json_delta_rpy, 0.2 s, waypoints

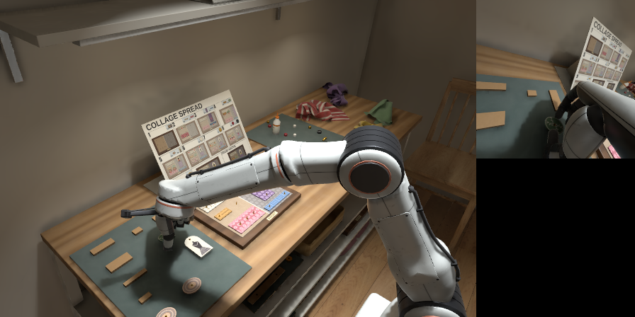R 698 174 36, 5 5 -100, 78 -63 0, 14, tips 25 41 155, 25 91 156, 9 62 94, -14 59 84, -30 58 76. Base. Camera 76 600 790, 54 -64 -54, -75 -66 3

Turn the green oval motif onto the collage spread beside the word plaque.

{"arm": {"position": {"x": -6.1, "y": -44.6, "z": 15.0}, "rotation": {"roll": 0.4, "pitch": -0.1, "yaw": 6.5}, "grip": 0.00, "thumb": {"thumb_x": 0.0, "thumb_y": 6.0, "thumb_z": -2.0}, "index": {"index_x": 0.1, "index_y": -5.1, "index_z": -2.2}, "middle": {"middle_x": 0.0, "middle_y": 1.0, "middle_z": -3.0}, "ring": {"ring_x": -0.6, "ring_y": 1.5, "ring_z": -1.7}, "little": {"little_x": 0.0, "little_y": 1.0, "little_z": -2.0}}, "base": {"forward": -0.1, "left": -0.1, "turn_left": 0.0}}
